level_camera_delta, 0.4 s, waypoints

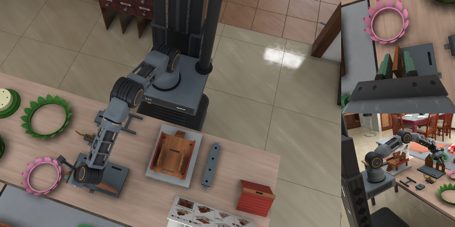R -418 1236 323, -64 74 21, 32 1 95, 29. Base. Camera 2065, 0 90 44, 100 0 0

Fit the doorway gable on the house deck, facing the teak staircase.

R500500500500500500471 B500500500
